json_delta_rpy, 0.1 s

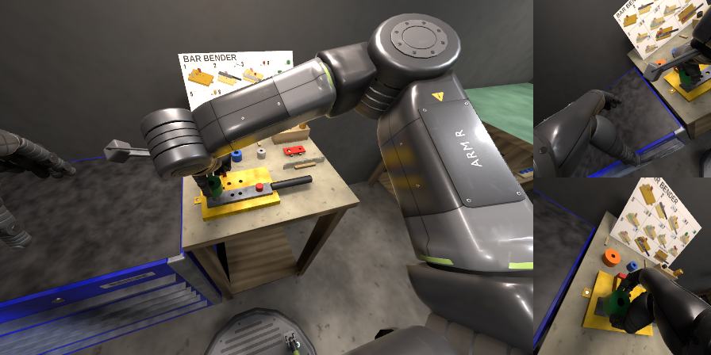R 451 10 94, 0 -1 -100, 96 -26 0, 43, tips 15 16 124, 24 73 125, 7 74 126, -10 42 56, -22 42 51. L 363 220 221, 0 -1 -100, -100 0 0, 96, tips 15 13 123, 21 -106 124, 4 -106 125, -12 -107 121, -28 -103 103. Base. Head -17 40. Camera 137 -23 434, 64 -23 -73, -29 -96 4

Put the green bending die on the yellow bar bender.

{"right": {"position": {"x": -0.3, "y": -0.9, "z": -7.4}, "grip": 0.29}}
